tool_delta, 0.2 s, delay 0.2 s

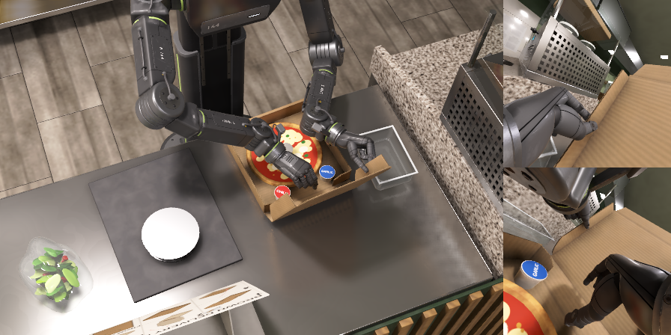R 190 1674 982, 42 85 -31, 68 -53 -51, 38, tips 15 -4 104, 12 57 106, 5 37 62, -8 33 56, -18 32 50. L 335 1579 979, 28 24 -93, -92 34 -18, 0, tips 15 -33 104, 14 -43 106, 5 -38 52, -9 -36 47, -18 -35 43. Base. Camera 1736, 2 85 53, 100 -2 0

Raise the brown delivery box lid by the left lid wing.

R492541399473498516476t498525501i500500500m500500500r500500500l500500499 L500501499500500500501t499481491i504522489m500500500r500500500l500500500 B500500500
